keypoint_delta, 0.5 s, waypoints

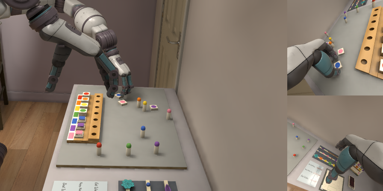R -126 333 705, 0 100 0, 100 0 7, 119, tips 21 -14 152, 30 130 154, 6 130 155. L -65 671 1412, 0 100 0, -78 0 62, 41, tips 21 -27 153, 33 -88 155, 9 -88 154. Base. Camera 722, 3 44 90, 100 -8 0

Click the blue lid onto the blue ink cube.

R500500500t500500500 L501517499501500498493501503t500500500i500500500m500500500
